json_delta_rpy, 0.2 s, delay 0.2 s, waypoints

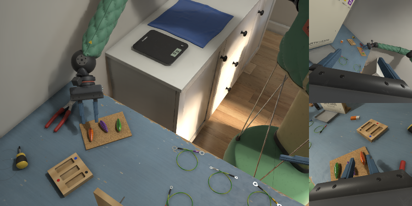R 929 -137 61, 18 76 -63, 97 -23 0, 35. L 587 379 296, 73 -66 -19, -53 -72 44, 110. Camera 950 540 910, -24 -60 -76, -93 37 0

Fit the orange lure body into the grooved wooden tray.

{"right": {"position": {"x": 5.7, "y": 12.6, "z": -21.4}, "grip": 0.26}, "left": {"position": {"x": -0.1, "y": 0.3, "z": -0.1}, "rotation": {"roll": 0.0, "pitch": -0.1, "yaw": 0.0}}}
